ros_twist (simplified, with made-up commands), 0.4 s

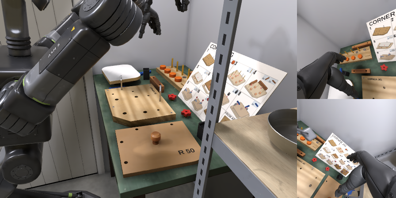R 492 -71 433, 0 0 -100, 100 0 0, 96, tips 15 -12 123, 21 106 124, 4 106 125, -13 107 122, -28 104 102. L 541 184 302, 0 -1 -100, -91 -42 0, 96, tips 15 12 123, 21 -106 124, 4 -106 125, -13 -107 122, -28 -104 102. Base. Camera 190 -743 492, 31 83 -47, 94 -35 1

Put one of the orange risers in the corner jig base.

right_twist: {linear: {x: -0.002, y: -0.010, z: 0.001}, angular: {x: 0.01, y: 0.00, z: 0.00}}
right_gripper: {position: 0.096}
right_thumb: {thumb_x: 0.000, thumb_y: 0.000, thumb_z: 0.000}
right_index: {index_x: 0.000, index_y: 0.000, index_z: 0.000}
right_middle: {middle_x: 0.000, middle_y: 0.000, middle_z: 0.000}
right_ring: {ring_x: 0.000, ring_y: 0.000, ring_z: 0.000}
right_little: {little_x: 0.000, little_y: 0.000, little_z: 0.000}
left_twist: {linear: {x: -0.002, y: -0.009, z: 0.002}, angular: {x: 0.01, y: 0.00, z: 0.00}}
left_gripper: {position: 0.096}
left_thumb: {thumb_x: 0.000, thumb_y: 0.000, thumb_z: 0.000}
left_index: {index_x: 0.000, index_y: 0.000, index_z: 0.000}
left_middle: {middle_x: 0.000, middle_y: 0.000, middle_z: 0.000}
left_ring: {ring_x: 0.000, ring_y: 0.000, ring_z: 0.000}
left_little: {little_x: 0.000, little_y: 0.000, little_z: 0.000}
cmd_vel: {linear: {x: 0.023, y: 0.073}, angular: {z: -0.125}}
